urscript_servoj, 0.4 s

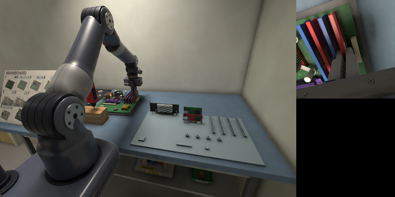R joints -1 56 64 2 58 -2, 622 16 53, 2 3 -100, 3 -100 -3, 5. Torso joints 540. Base. Camera -183 -334 424, 86 28 -42, 27 -96 -7
servoj([-0.0152, 0.9807, 1.1251, 0.0375, 1.0186, -0.0294])
rq_move(243)
set_torso([0.540])
set_base([0.000, 0.000, 0.0000])

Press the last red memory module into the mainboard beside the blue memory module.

servoj([-0.0158, 1.0155, 1.1238, 0.0347, 0.9968, -0.0279])
rq_move(254)
set_torso([0.538])
set_base([0.000, 0.000, 0.0001])
